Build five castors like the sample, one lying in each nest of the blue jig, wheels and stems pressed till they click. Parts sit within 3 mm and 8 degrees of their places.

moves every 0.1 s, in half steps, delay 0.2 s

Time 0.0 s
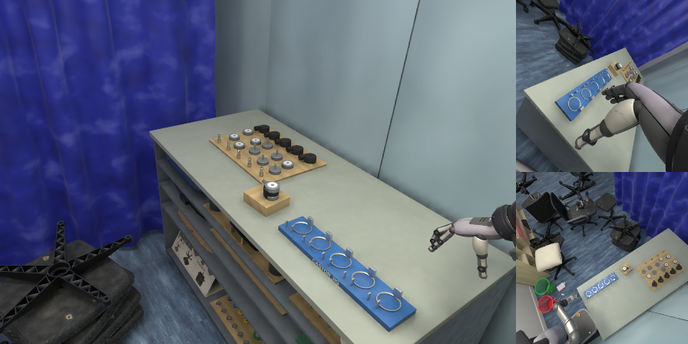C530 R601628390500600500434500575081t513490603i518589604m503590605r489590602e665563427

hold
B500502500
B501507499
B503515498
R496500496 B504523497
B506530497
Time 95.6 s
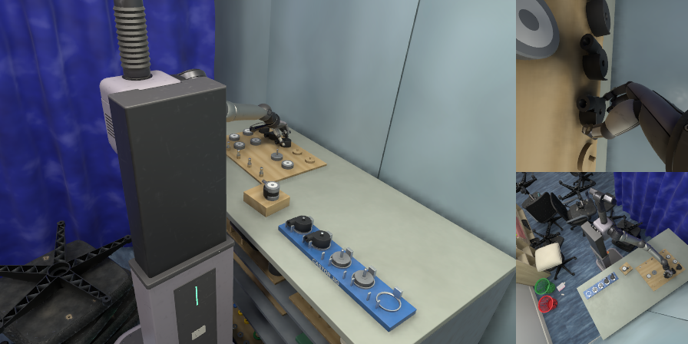C530 R536682631547587483535500594032t513509604i513570605m505536561r492534555e465620560

Rm500500497r500500498
Rr500500498
Rm500500497r500500498
hold
Rm500500498r500500498
R500486498
R500466498m500501498r500501498
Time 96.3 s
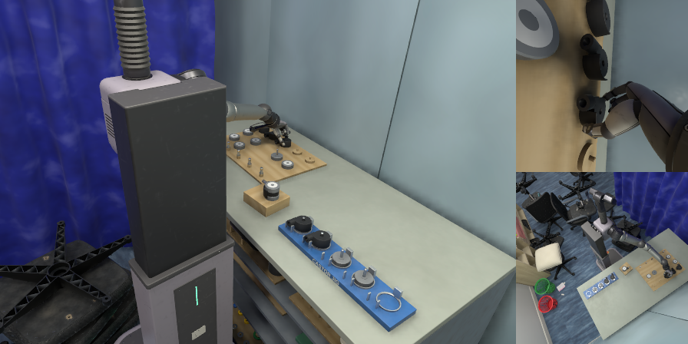C530 R536682631547587483535500594031t513510604i513569605m505536555r492534550e465620560

R500436488
R502408472e436476518
R506402442e422478514
R510416406500498500500r500501499e422492504
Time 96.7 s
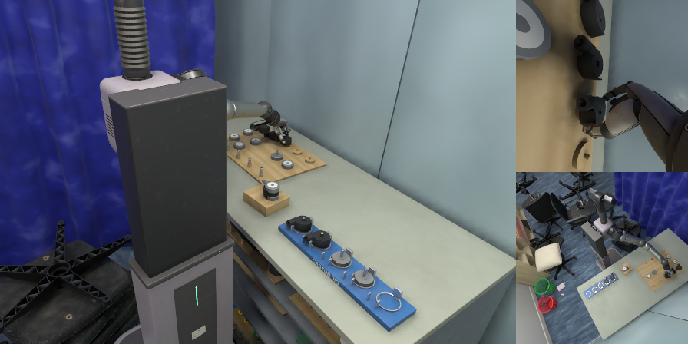C530 R536678631547587483535500594031t513510604i513569605m505537553r492535548e462619561

R514444378e430508492
R517470360e444524480
R517486352e458536474
R519494350e472542470
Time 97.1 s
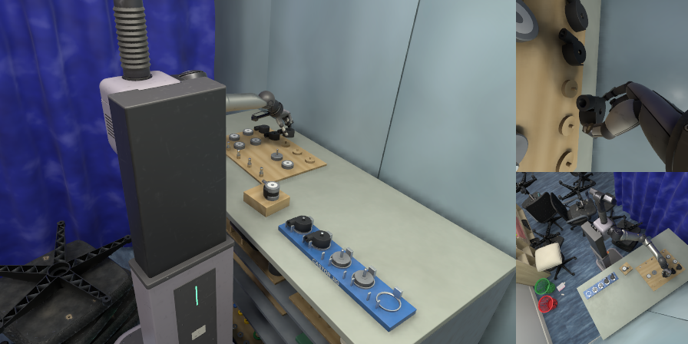C530 R537665619547587483535500594031t513510604i513569605m505537553r492536547e449617562

R519498350e482544468
R519498350e492544468
R519498350e502544468
R519498350e510542468
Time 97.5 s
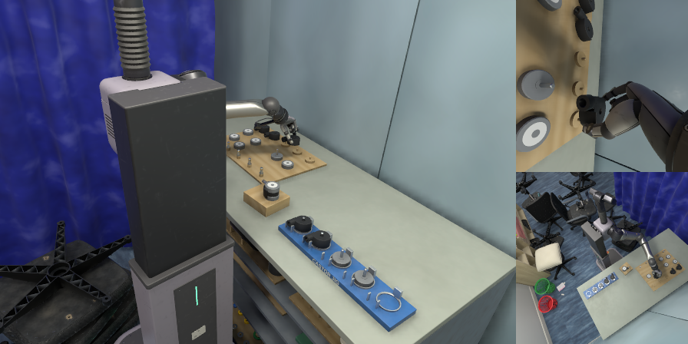C530 R541663595547587484534499594031t513510604i513569605m505537553r492536547e443623558

R517498352e518542468
R517498352e526540468
R517498352e534540468
R519496352e544538468
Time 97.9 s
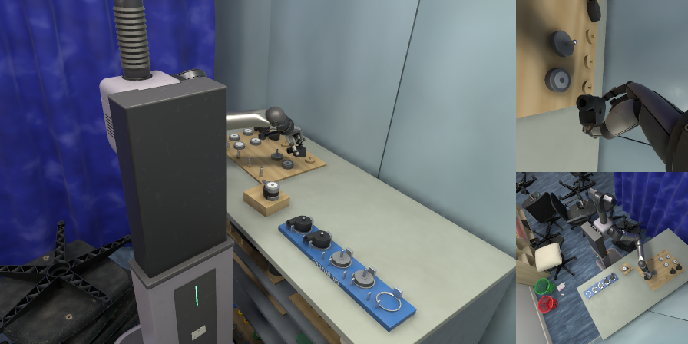C530 R544663571547587483534499594031t513510604i513569605m505537553r492536547e444630552

R519498350500500500500e552538466
R517498352e560536462
R517498352e566536458
R517498352e570534452
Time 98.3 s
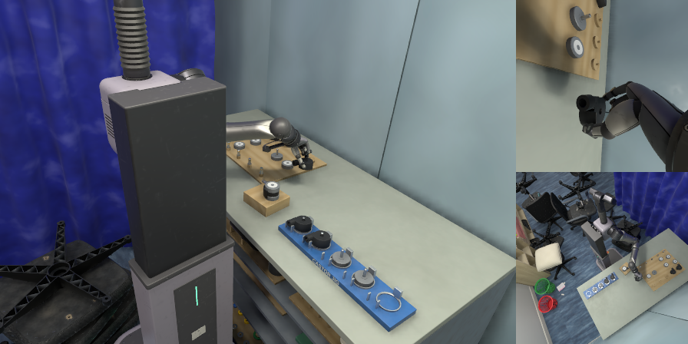C530 R547663547547587483534499594031t513510604i513569605m505537553r492536547e450636547

R517498352e576530446
R517498352e578528440
R517496354e580524432
R517496354e580522424
